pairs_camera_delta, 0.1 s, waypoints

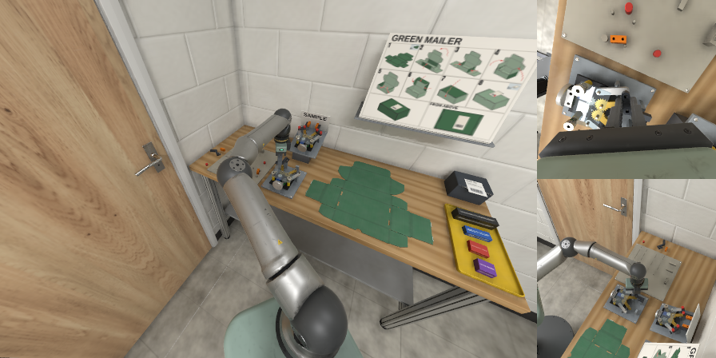R 56 -89 891, 0 72 69, 1 -69 72, 14. Base. Head -21 44. Camera 627, 0 -72 -69

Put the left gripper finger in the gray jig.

position x=+0 y=+3 z=+3 rotation rx=-0.1 ry=+0.6 rz=+0.4 grip=-14 | base forward=+0 left=+0 turn_left=+0.0 | head pan=+0.1 tilt=-0.1
